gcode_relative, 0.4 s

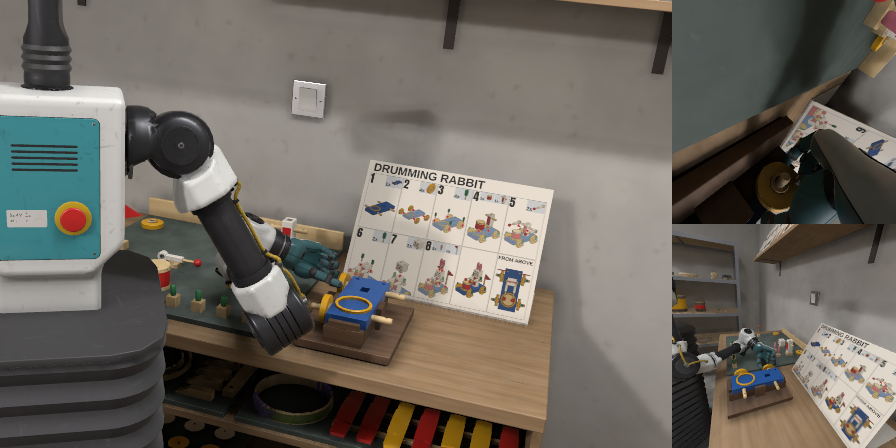R 256 -547 67, -61 -76 -23, 77 -50 -40, 40, tips 15 9 124, 15 85 126, 7 43 74, -10 40 66, -21 39 59. Base. Camera -1136 -70 690, 90 -29 -32, -28 -96 9

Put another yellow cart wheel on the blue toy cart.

G91 G1 X45.9 Y18.4 Z22.0 A6.4 B-2.4 C5.3 S43.6
M100 (thumb) 0.1 -2.5 0.0
M100 (index) 0.0 1.9 0.0
